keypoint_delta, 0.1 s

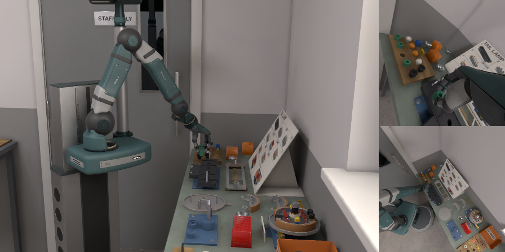R 59 551 1855, 0 100 1, 91 0 41, 14, tips 16 32 124, 24 61 125, 6 62 125. Base. Camera 627, 0 23 97, 100 -1 0

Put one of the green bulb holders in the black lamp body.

R510497440510500505487501489t501511497i499495498m500494498 B500500500
